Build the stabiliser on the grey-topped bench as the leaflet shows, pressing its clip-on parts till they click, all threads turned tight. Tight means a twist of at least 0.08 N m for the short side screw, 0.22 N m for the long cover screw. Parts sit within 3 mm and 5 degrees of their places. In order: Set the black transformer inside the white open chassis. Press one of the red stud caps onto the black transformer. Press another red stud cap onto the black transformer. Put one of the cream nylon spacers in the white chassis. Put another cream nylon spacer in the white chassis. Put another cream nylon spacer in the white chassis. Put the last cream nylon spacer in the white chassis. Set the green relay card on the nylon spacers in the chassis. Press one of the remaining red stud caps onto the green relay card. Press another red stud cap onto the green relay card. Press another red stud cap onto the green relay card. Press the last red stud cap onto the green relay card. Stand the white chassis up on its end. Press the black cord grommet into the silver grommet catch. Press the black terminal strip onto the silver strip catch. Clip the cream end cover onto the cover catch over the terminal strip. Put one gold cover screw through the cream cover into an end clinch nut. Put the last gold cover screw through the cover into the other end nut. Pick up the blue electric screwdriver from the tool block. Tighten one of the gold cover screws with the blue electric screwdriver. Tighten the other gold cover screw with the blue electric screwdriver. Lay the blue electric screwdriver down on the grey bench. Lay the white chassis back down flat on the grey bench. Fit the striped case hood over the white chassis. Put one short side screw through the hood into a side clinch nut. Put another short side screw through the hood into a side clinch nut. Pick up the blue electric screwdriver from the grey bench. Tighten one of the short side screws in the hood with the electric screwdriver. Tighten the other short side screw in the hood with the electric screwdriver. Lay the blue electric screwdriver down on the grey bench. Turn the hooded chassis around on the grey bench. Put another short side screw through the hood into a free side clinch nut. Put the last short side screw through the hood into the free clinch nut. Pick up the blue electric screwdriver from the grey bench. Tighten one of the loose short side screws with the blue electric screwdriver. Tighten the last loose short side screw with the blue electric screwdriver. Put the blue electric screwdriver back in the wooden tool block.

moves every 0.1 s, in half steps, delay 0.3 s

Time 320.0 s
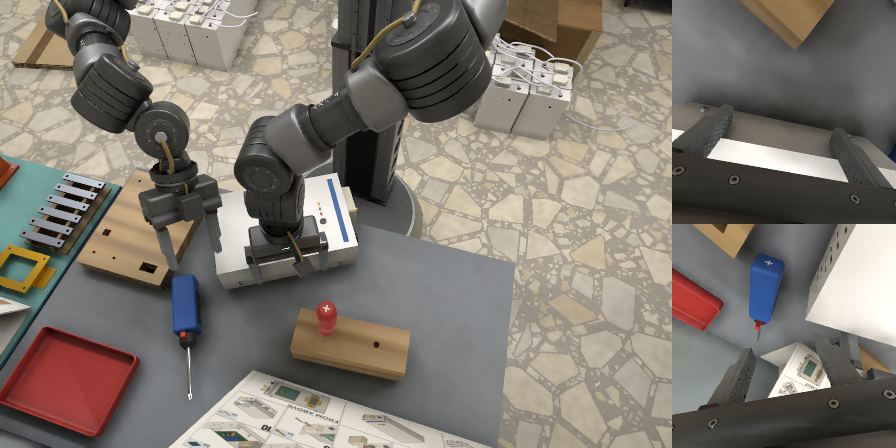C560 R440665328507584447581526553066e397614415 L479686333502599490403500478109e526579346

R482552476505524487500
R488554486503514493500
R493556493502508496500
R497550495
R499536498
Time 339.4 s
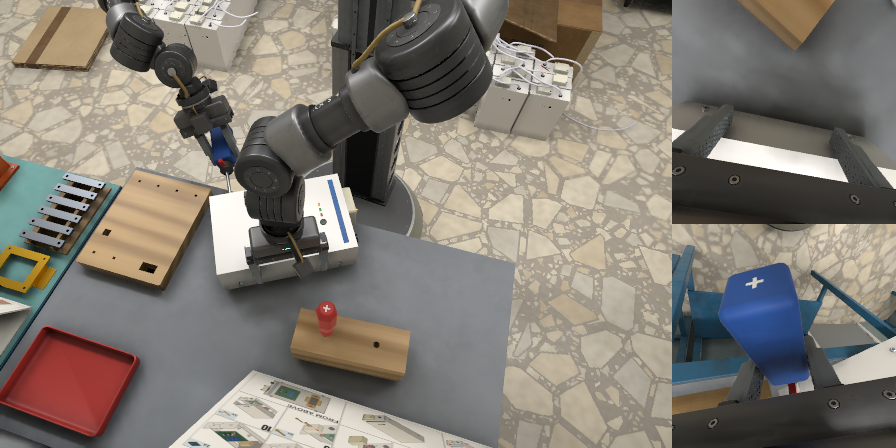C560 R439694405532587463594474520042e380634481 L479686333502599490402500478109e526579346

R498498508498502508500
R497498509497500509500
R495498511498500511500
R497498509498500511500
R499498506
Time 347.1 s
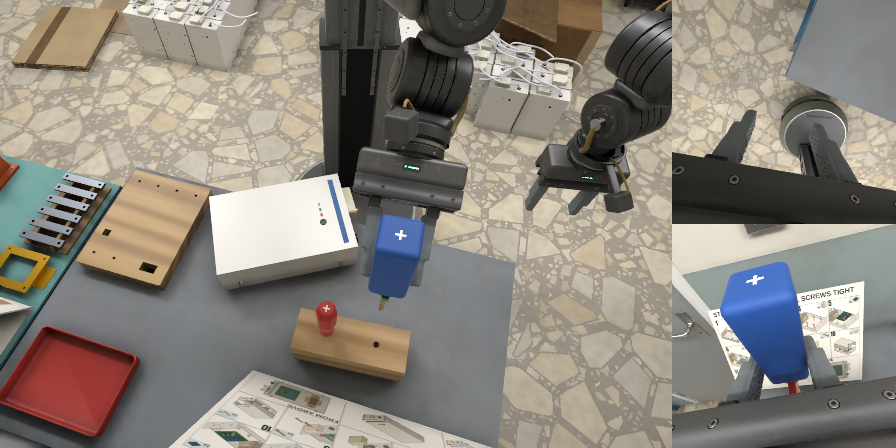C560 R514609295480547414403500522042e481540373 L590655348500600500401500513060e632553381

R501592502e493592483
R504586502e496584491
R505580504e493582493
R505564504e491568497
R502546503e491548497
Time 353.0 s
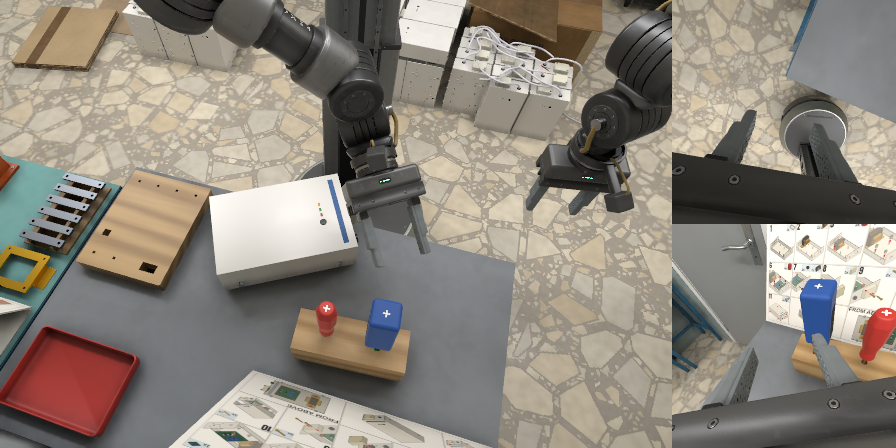C560 R525646319527545415405500469062e461563364 L590655348500600500401500513060e632553381

hold
hold
hold
hold
hold
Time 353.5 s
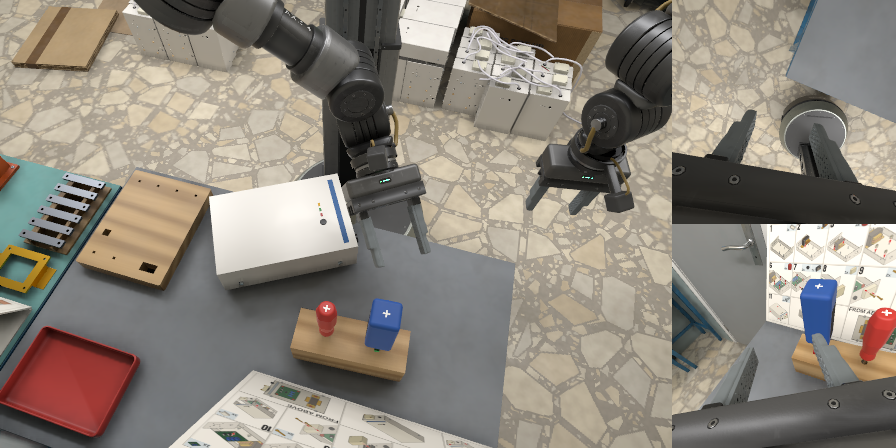C560 R525646319527545415405500469062e461563364 L591656348500600500401500513060e632553381

hold
hold
hold
hold
hold
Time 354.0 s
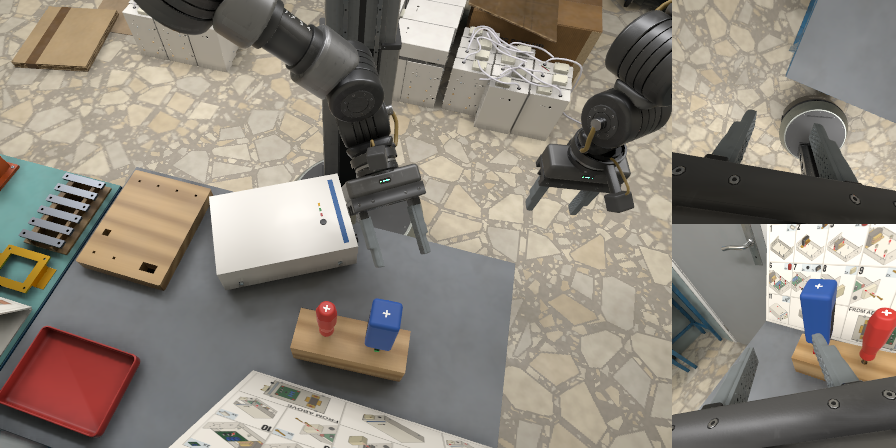C560 R525646319527545415405500469062e461563364 L590655348500600500401500513060e632553381

done
